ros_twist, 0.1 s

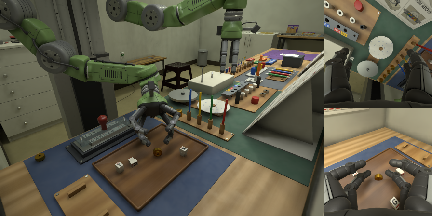R 512 -20 872, 77 -48 -42, -52 -85 0, 46, tips 18 -31 130, 18 31 130, -18 26 147, -18 -26 147. L 466 364 996, 0 0 -100, 57 -82 0, 126, tips 18 74 147, 18 -74 147, -18 -74 147, -18 74 147. Base. Camera 842 -270 1172, -69 57 -45, 65 76 -3

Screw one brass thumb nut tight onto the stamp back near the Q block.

right_twist: {linear: {x: -0.005, y: -0.007, z: -0.055}, angular: {x: 0.00, y: 0.00, z: 0.00}}
right_gripper: {position: 0.046}
right_thumb: {thumb_x: 0.000, thumb_y: 0.000, thumb_z: 0.000}
right_index: {index_x: 0.000, index_y: 0.000, index_z: 0.000}
right_middle: {middle_x: 0.000, middle_y: 0.000, middle_z: 0.000}
right_ring: {ring_x: 0.000, ring_y: 0.000, ring_z: 0.000}
left_twist: {linear: {x: 0.000, y: 0.000, z: 0.000}, angular: {x: 0.00, y: 0.00, z: 0.00}}
left_gripper: {position: 0.126}
left_thumb: {thumb_x: 0.000, thumb_y: 0.000, thumb_z: 0.000}
left_index: {index_x: 0.000, index_y: 0.000, index_z: 0.000}
left_middle: {middle_x: 0.000, middle_y: 0.000, middle_z: 0.000}
left_ring: {ring_x: 0.000, ring_y: 0.000, ring_z: 0.000}
cmd_vel: {linear: {x: 0.000, y: 0.000}, angular: {z: 0.00}}
